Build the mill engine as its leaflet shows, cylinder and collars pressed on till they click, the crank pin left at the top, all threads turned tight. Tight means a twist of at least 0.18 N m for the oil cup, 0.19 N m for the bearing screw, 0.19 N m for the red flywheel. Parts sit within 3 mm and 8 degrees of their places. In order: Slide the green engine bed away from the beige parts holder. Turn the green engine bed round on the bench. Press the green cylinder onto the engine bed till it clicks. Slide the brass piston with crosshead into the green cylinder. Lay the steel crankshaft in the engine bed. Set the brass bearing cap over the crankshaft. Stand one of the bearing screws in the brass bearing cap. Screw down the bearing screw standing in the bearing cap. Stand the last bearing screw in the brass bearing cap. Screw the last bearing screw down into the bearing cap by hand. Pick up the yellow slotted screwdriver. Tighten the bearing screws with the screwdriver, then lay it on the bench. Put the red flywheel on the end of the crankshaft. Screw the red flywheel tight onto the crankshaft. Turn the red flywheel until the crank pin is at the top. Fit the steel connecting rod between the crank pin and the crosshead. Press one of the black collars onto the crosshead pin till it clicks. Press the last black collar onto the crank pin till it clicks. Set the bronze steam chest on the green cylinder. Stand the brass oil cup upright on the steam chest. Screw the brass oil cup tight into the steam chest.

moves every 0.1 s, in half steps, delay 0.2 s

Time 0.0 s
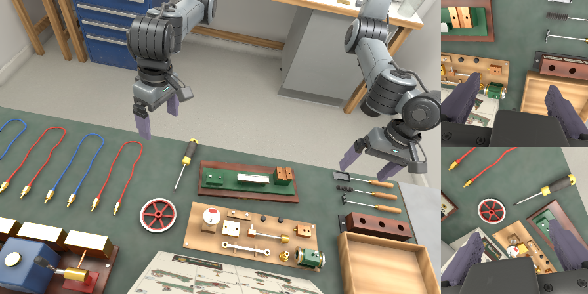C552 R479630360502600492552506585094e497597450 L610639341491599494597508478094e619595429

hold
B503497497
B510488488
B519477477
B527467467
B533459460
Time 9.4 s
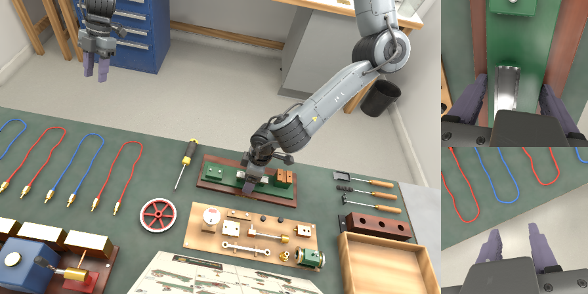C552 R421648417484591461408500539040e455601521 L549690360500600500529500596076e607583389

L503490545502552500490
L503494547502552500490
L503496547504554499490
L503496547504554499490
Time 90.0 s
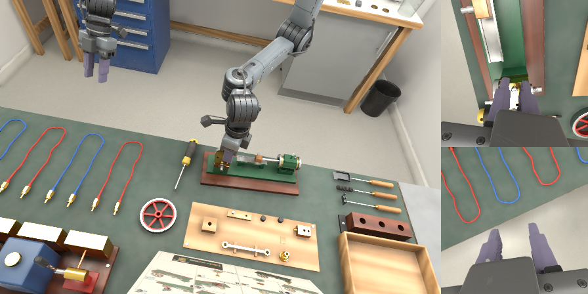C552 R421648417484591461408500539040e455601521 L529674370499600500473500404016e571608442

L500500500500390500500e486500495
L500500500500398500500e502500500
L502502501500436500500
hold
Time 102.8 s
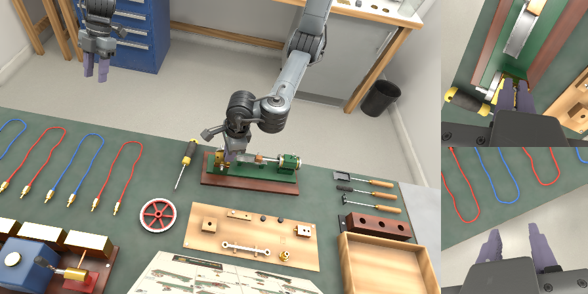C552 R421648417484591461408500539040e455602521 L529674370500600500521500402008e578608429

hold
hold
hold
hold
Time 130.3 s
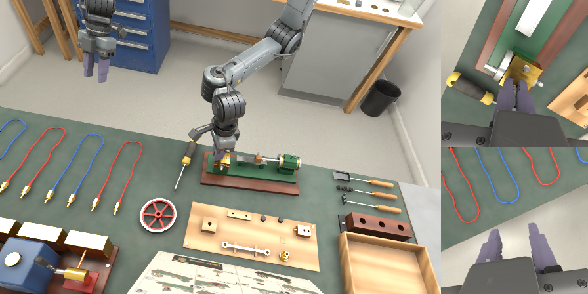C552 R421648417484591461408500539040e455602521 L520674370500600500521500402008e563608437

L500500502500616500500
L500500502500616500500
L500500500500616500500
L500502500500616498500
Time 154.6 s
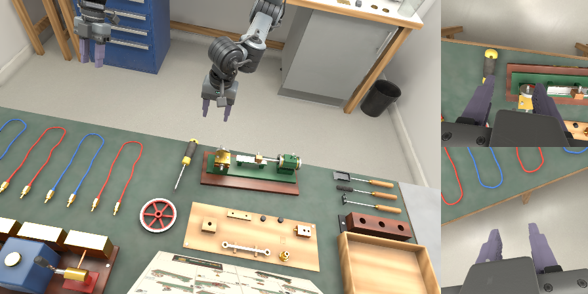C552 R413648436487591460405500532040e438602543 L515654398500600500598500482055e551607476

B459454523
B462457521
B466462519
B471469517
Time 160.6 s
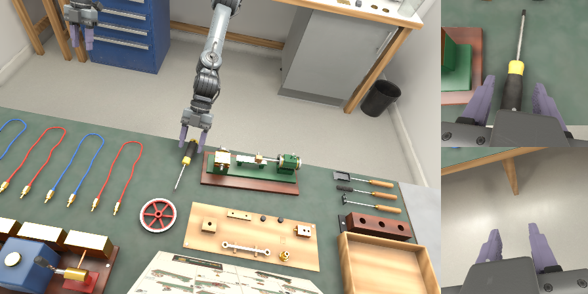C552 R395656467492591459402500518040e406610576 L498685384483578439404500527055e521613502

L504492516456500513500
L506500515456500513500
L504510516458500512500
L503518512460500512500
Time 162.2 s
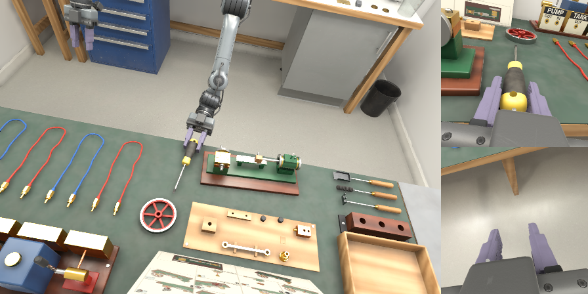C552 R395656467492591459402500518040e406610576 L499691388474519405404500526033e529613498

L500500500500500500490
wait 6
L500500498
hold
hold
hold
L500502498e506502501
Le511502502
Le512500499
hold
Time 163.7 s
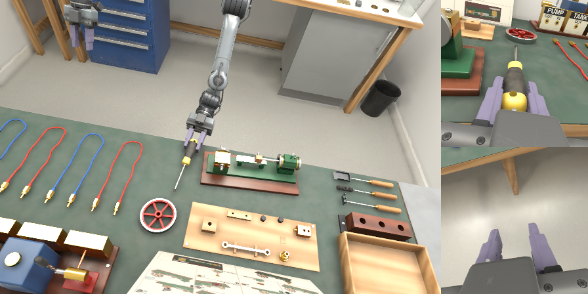C552 R395657467492591459402500518040e406611576 L499691388474519405404500526032e529613498

Le510498491
Le511496487
L500502500502500500500e507494486
Le502494483
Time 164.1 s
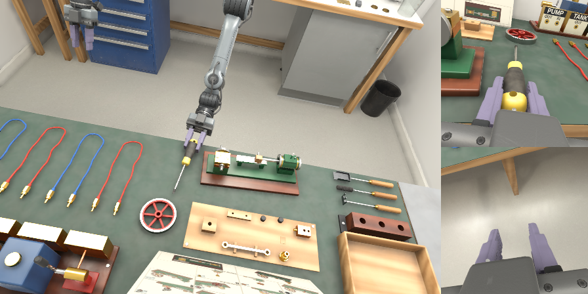C552 R395656467492591459402500519040e406611576 L499691388474518405404500526032e532613497

Le499494480
L500498500
L500492500
L502480500502500500500
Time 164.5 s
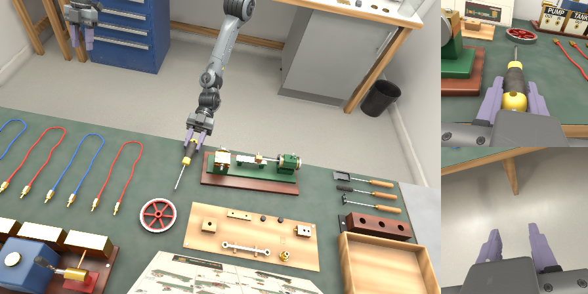C552 R395657467492591459402500518040e406610576 L499691388474519405403500526032e532612494

L505470503507500496500e565510531
L507460504517500492500
L514454505526502488500
L517448502533502484500
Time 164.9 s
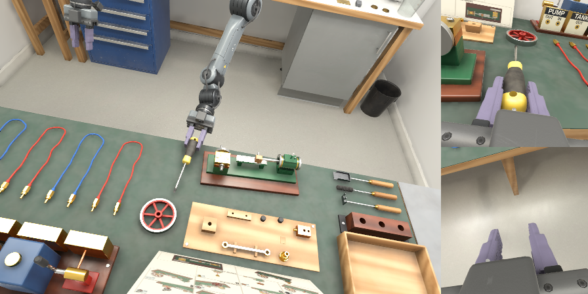C552 R395656467492591459402500518040e406611576 L500687388475523406403501526032e541614499

L518436491537502483500
L518426481539504482500
L521422474540504480500
L522420470539504482500
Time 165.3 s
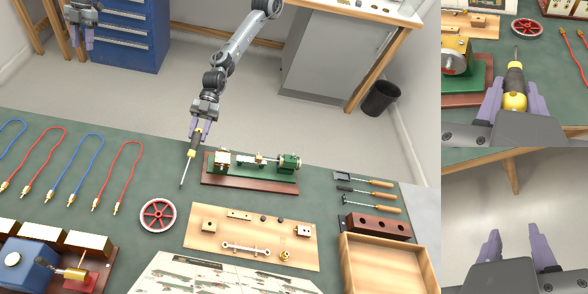C552 R395657467493591459402500518040e406611576 L503676389478548415404505527032e561612503

L519420467537504485500
L520420464537504483500
L522420464537504485500
L522420464537504485500
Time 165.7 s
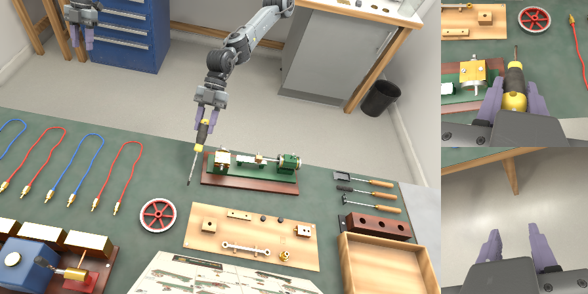C552 R395657467492591459402500519040e406610576 L508660383484573434406509533032e566608494

L522424464539506484500
L518424463542506486500
L514428466544506487500
L513434468546508487500
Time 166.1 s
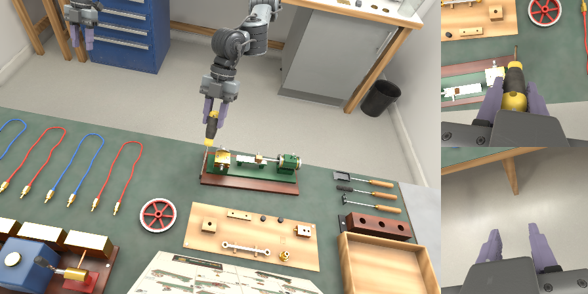C552 R395656467492591459402500519040e406610576 L514642376493590458409511539032e548604478

L510448475548510486500
L508462482546508487500
L504482491536506489500
L503500495523504494500
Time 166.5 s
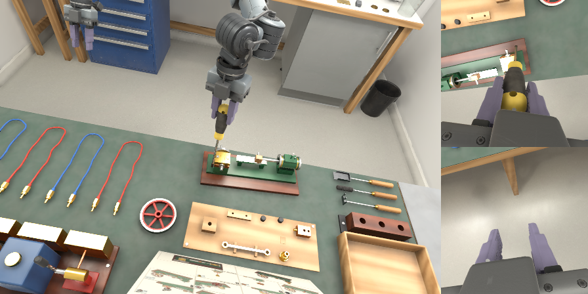C552 R395656467492591458402500519040e406610576 L519629369501600491412505547032e532584455

L502508500512502497500
L500506500
hold
hold
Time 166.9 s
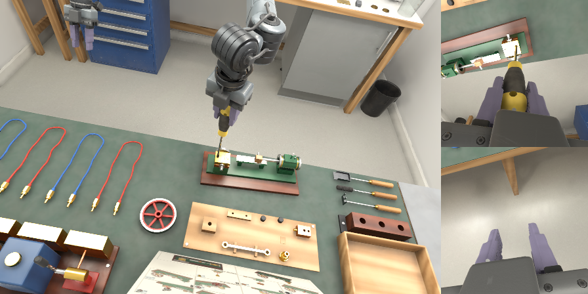C552 R395656467492591459402500518040e406610576 L520627368507599512413500550032e534567445

hold
L500500500500502500500
L501502504500508500500
L501504506500516502500
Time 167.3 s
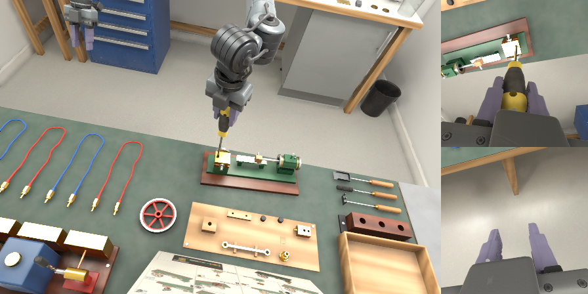C552 R395656467492591459402500519040e406610576 L520628368507599511414500550032e534567445

L500504508500520502500
L502504508500520500500
L501504506500516500500
L501504504500510500500
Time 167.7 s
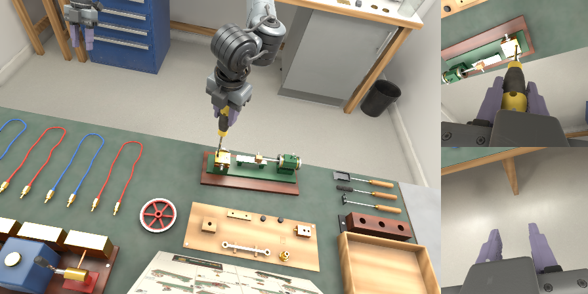C552 R395656467492591459402500519040e406610576 L520629369508599510420500560032e534569445

L501502504500506500500
L501502504
L500500500
L499500496
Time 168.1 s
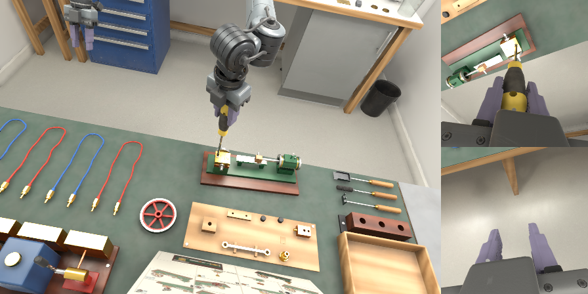C552 R395656467492591459402500519040e406610576 L520629370508599510425500566032e534570446

L500500498
L502500501
L500500500
L497502497
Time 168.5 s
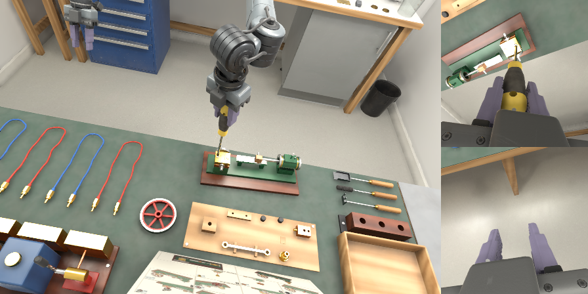C552 R395656467492591459402500519040e406610576 L520630370508599510425500566032e534570446

L500500498
L502500501
L500500500
L497500497
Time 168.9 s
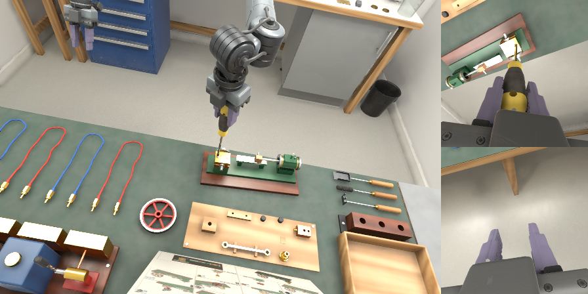C552 R395656467492591459402500519040e406610576 L520630370509599510425500566032e534570446

L500500498
L502500501
L500502500
L497502497
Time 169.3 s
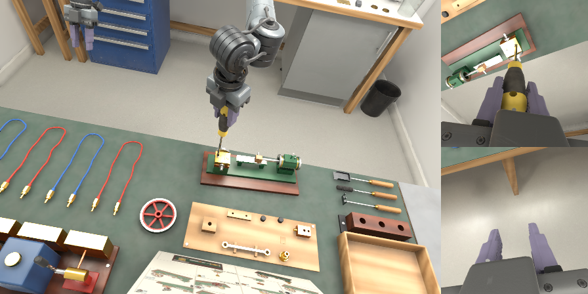C552 R395656467492591459402500519040e406610576 L520630370508599510425500566032e534570446

L500502500
L501502504
L500502500
L497504497
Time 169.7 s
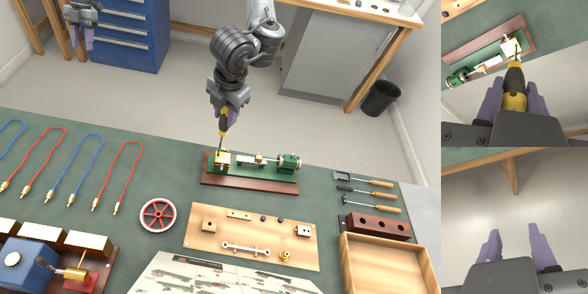C552 R395656467492591459402500518040e406610576 L520630370508599510425500566032e534570446

L500504500
L501504504
L500504500
L497506497
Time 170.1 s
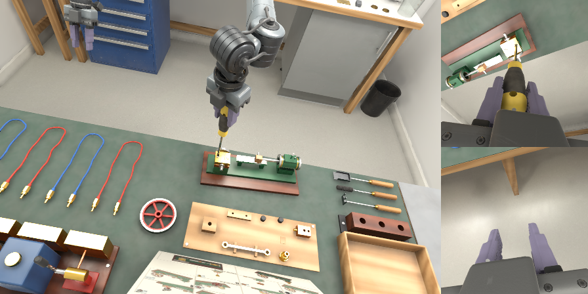C552 R395656467492591459402500518040e406610576 L520630370508599510425500566032e534570446

L498506499
L500508502
L500510502
L499512502
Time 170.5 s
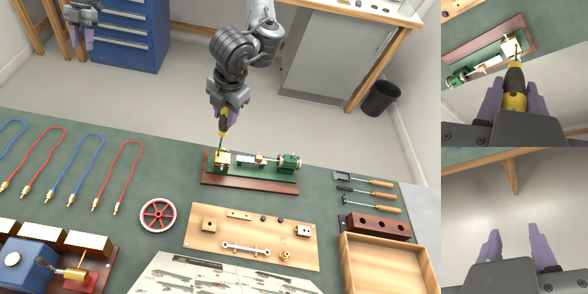C552 R395656467492591459402500519040e406610576 L520630370509599511425499566032e534569445

L499514502
hold
hold
L500514502498504500500
L499514502498508500500
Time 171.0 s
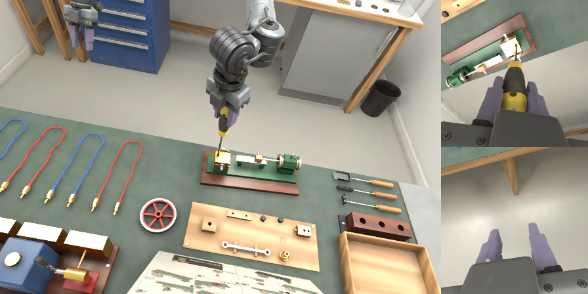C552 R395656467492591458402500519040e406610576 L520630370509599511425499566032e534569445

L499514504496516501500
L499514504497522503500
L499514502499524502500
L499514502498524500500
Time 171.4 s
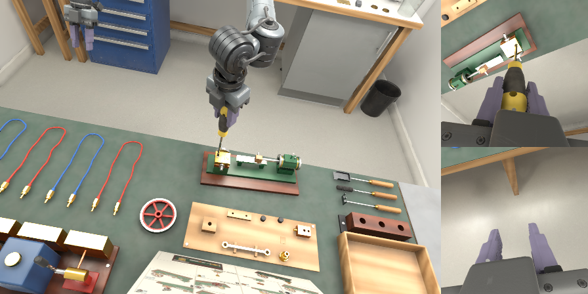C552 R395656467492591459402500518040e406610576 L520630370509599510429500570032e534569445

L499514502498524500500
L499514502499526502500
L499514502499526502500
L499514504498524500500
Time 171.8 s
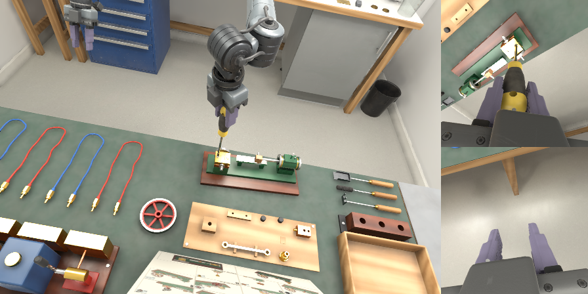C552 R395656467492591459402500519040e406610576 L520630370511599509441499581032e534568445

L499514504498520500500
L499514504499514502500
L500514502499512502500
L499500502500500500500
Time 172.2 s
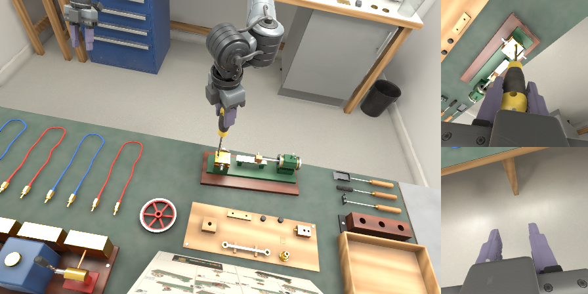C552 R395656467492591459402500519040e406610576 L520630370512599507454499589032e535568445

L499500502
hold
hold
hold
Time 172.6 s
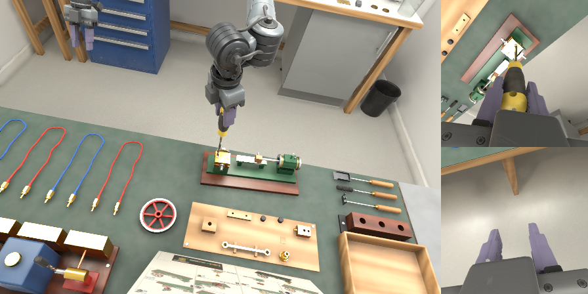C552 R395657467492591459402500519040e406611576 L520630370512599507454499589032e534568445

L500506500498504500500
L502512501498508500500
L500512502498516500500
L500500500500500500500
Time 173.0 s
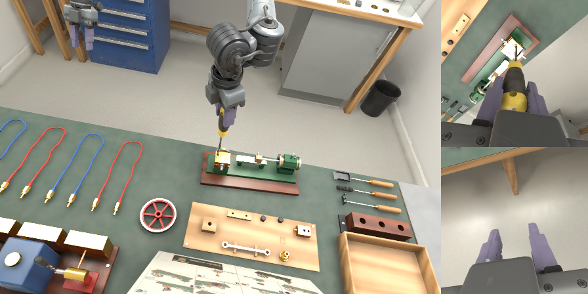C552 R395656467492591459402500519040e406611576 L520630370512599507455499589032e535568445

hold
hold
hold
hold
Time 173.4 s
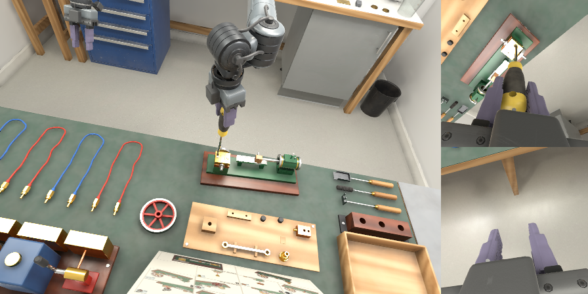C552 R395657467492591459402500518040e406611576 L520630370511599507455499589033e535568445

L500500502500498500500
L500498502500496500500
L500496500500494498500
L500492500500490498500
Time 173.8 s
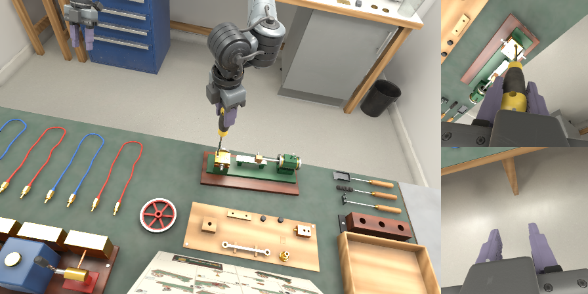C552 R395656467492591459402500519040e406611576 L520630370511599507454499589033e535568445

L502488500498476500500
L504490499498460500500e503494497
R500500500 L510492498497438503500e506498499
L516492496495422503500
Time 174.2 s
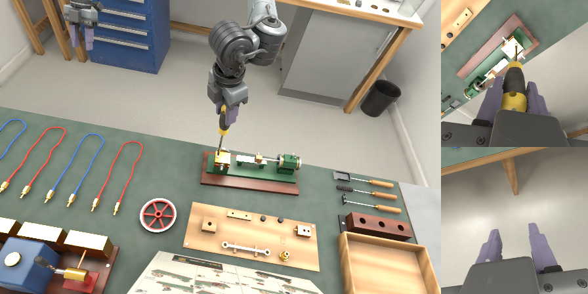C552 R395656467492591459402500519040e406611576 L520628370510599507442500582033e534569445

L520496497497414503500
L522496497499412502500
L523494494500412502500
L522494497502414500500
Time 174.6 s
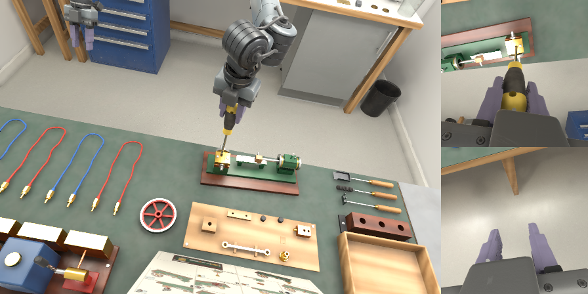C552 R395656467492591459402500519040e406611575 L524627369503600509406500535033e535571446

L520494497502414500500
L517496496502416501500
L514502497504430501500
L508506498504452501500
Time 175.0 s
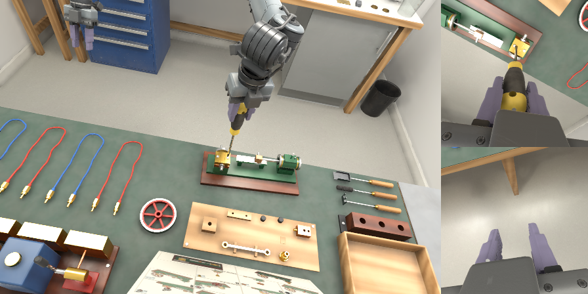C552 R395656467492591459402500519040e406611575 L529626369496599510405499469033e535576449

L504508499502474500500
L502508500
hold
hold
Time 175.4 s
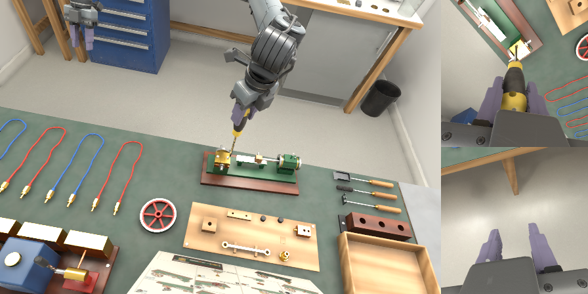C552 R395656467492591459402500519040e406611575 L530627368492599511419500442033e536578450

hold
L497500503500502500500
L493502504500506500500
L491506504500508500500
L493506504500506500500
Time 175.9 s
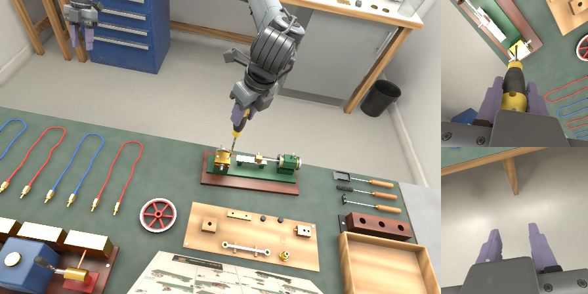C552 R395656467492591459402500519040e406611575 L530627368492599510419500442033e535578451

L497504503
L499504502
hold
L498502500
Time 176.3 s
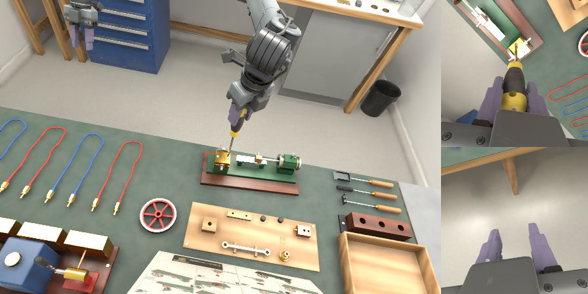C552 R395656467492591459402500519040e406611575 L529629369493599511416500445033e535579451

L500502498
L503500497
L502500500
L499500502
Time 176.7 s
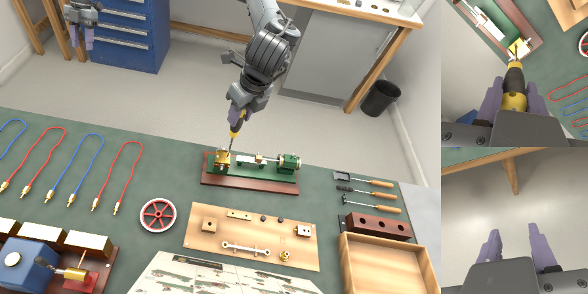C552 R395656467492591459402500519040e406611575 L528629369493599511416500445033e535579451

L499500502
L501500498
L501500498
L499500502
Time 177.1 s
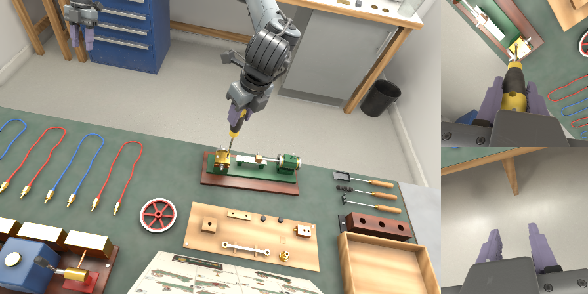C552 R395656467492591459402500519040e406611576 L528629369493599511416500445033e535580451

L499500502
L501500498
L501500498
L499502502
